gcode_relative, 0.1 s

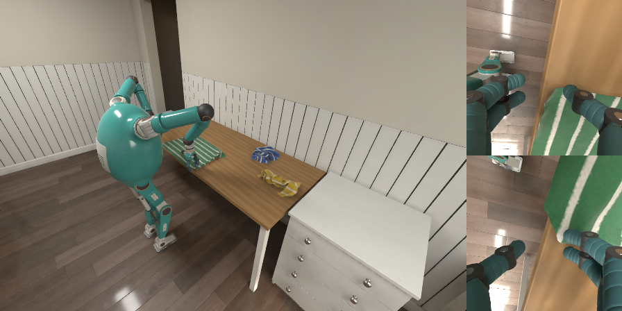R 249 -276 836, 9 0 -100, 95 30 8, 44, tips 0 -31 146, 12 30 147, -12 30 147. L 258 277 846, 10 -1 -100, 99 11 10, 44, tips 0 31 146, 12 -30 147, -12 -30 147. Base. Camera -407 -1263 1666, 63 58 -52, 70 -72 5

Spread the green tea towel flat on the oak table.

T1 G91 G1 X0.0 Y0.0 Z0.0 A0.0 B0.0 C0.0 S44.2
T2 G91 G1 X1.0 Y0.0 Z0.4 A0.0 B-0.2 C0.3 S43.9
